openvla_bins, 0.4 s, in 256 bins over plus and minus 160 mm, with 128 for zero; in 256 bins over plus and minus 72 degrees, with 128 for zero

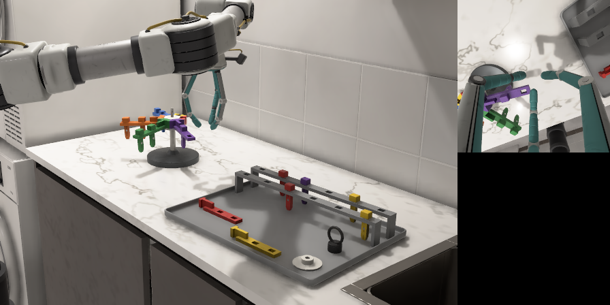R -55 -77 1651, -4 94 34, -37 30 -88, 32, tips 0 -23 200, 19 11 200, -20 11 200. Base. Camera 588, 0 -95 -31

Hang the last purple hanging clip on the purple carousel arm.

184 151 85 129 94 115 46 128 128 128 128 128 128 128 128 128 128 128 128
